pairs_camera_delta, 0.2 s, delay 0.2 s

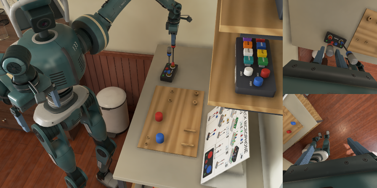R -303 64 850, 6 72 69, -59 58 -55, 110. L 189 -315 1636, 6 71 70, -20 70 -69, 35. Base. Camera 1152, -6 -72 -69

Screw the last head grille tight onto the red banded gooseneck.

R: position x=+0 y=+0 z=+0 | L: position x=-1 y=-1 z=+0 rotation rx=-1.0 ry=-8.5 rz=-8.7 grip=-19 | base forward=+0 left=+0 turn_left=+0.0
